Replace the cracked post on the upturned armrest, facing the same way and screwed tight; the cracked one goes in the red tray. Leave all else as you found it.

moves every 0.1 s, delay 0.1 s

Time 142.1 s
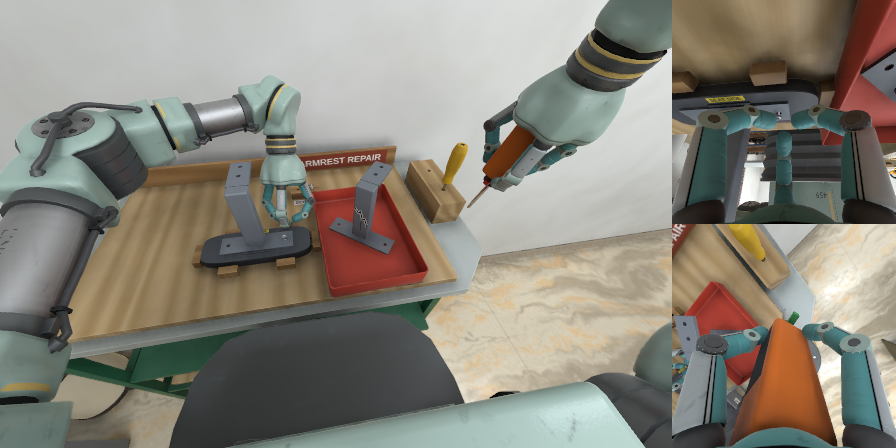C549 R566555325503596528549523416042t500472645i528516646m477512646e625523286 L473598335502589455583523551019t500518633i515491633m485491633e422541311 E492548

L508498523502475501500
L507497523502475501500
L507497524502475501500
L506497523502475501500
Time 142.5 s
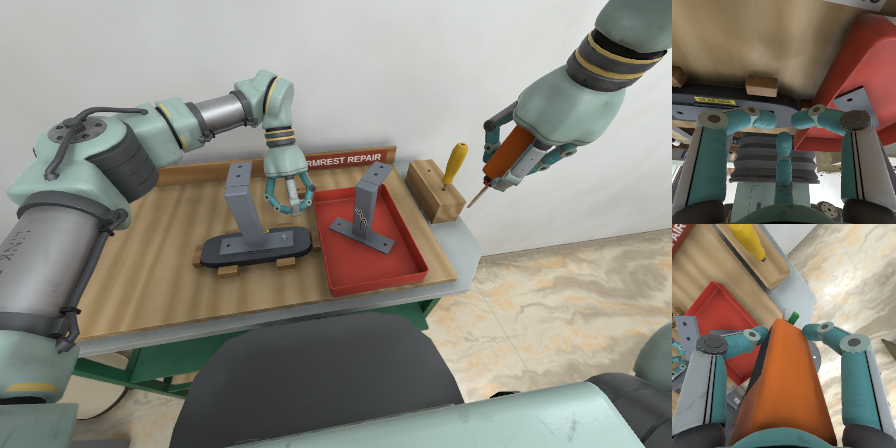C549 R566555325503596528549523416042t500472645i528516646m477512646e625523286 L476597343513590459566523571019t500518633i515491633m485491633e424544311 E492548

L506497523502474502500
L504497523502474502500
L503497524502474502500
L502497523502475501500
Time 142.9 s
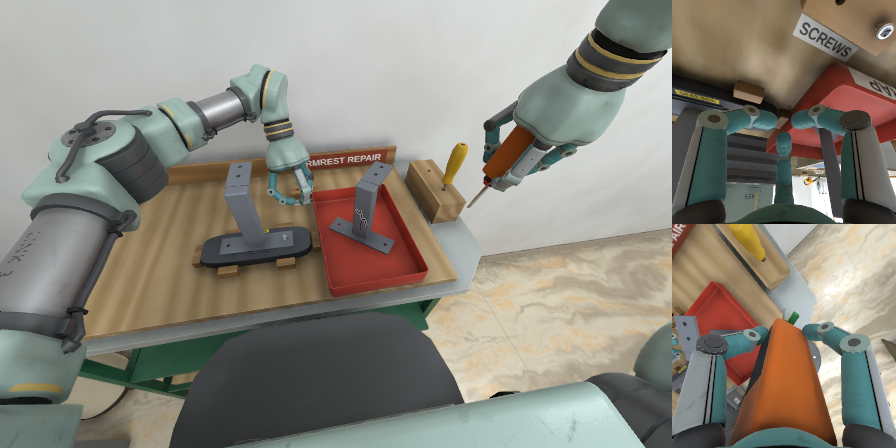C549 R566555325503596528549523416042t500472645i528516646m477512646e625523286 L478597351521591465544523587019t500518633i515491633m485491633e426545312 E492548

L502498523502475501500e509509503
L502498523502475501500
L501499523502475501500
L501500523502475501500
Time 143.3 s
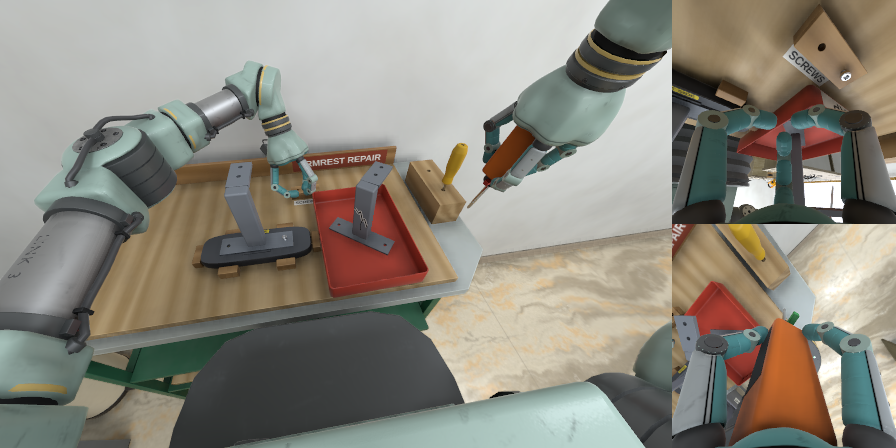C549 R566555325503596528549523416042t500472645i528516646m477512646e625523286 L479597359529592474519522596019t500518633i515491633m485491633e428547312 E492548

L500501523502475501500
L501502523502475501500
L501503523502475501500
L502505522502475501500
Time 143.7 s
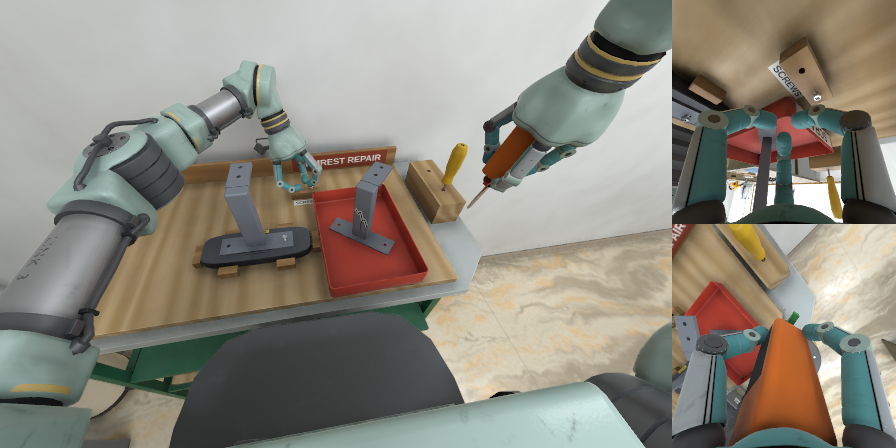C549 R566555325503596528549523416042t500472645i528516646m477512646e625523286 L480598367533593484492520598019t500518633i515491633m485491633e429549313 E492548

L502506520502475501500
L503508517502476501500
L503509513502479501500
L503508508501483501500
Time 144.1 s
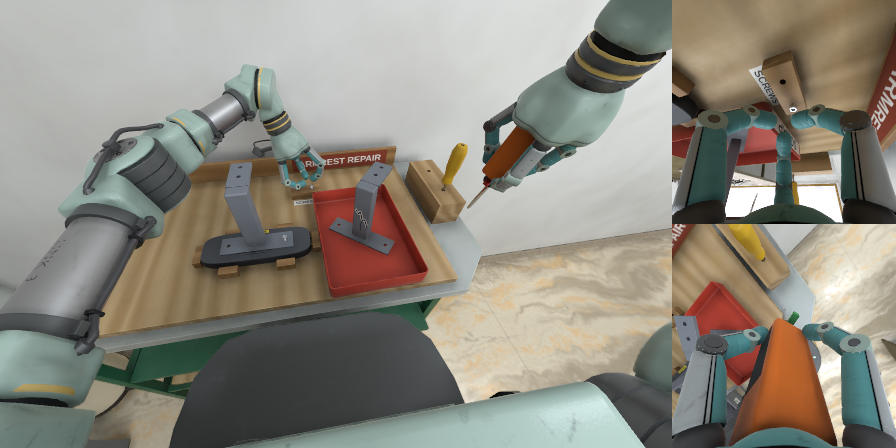C549 R566555325503596528549523416042t500472645i528516646m477512646e625523286 L481600374535594494466518592019t500518633i515491633m485491633e431551313 E492548

L502506503501488501500
hold
L500501499
hold
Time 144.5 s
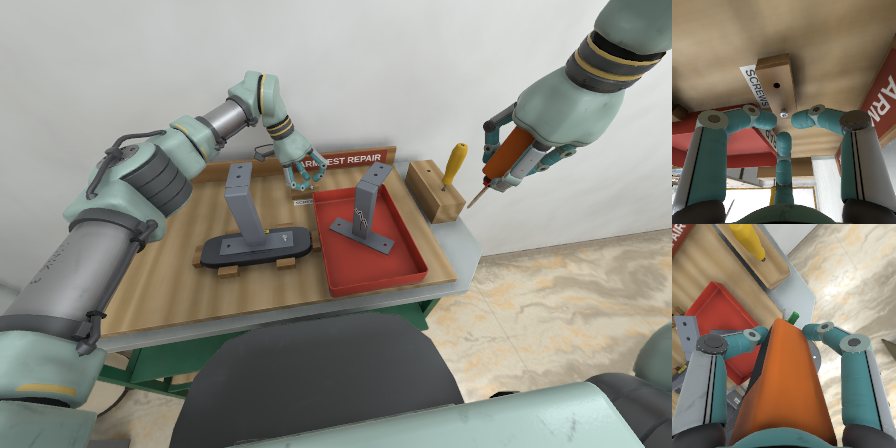C549 R566555325503596528549523416042t500472645i528516646m477512646e625523286 L482602376534594499454517587019t500518633i515491633m485491633e430554313 E492548

hold
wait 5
Rt499529485i462480476 L499499497
hold
L499499497500499500500
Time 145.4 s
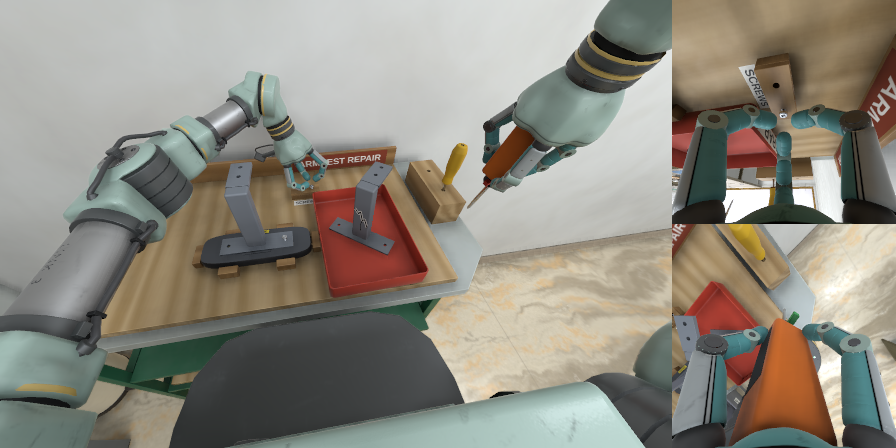C549 R566555325503596528549523416042t500472645i528516646m477512646e625523286 L482602376534594500454517587019t500518633i515491633m485491633e430554313 E492548

hold
hold
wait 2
L499502498
L500506498
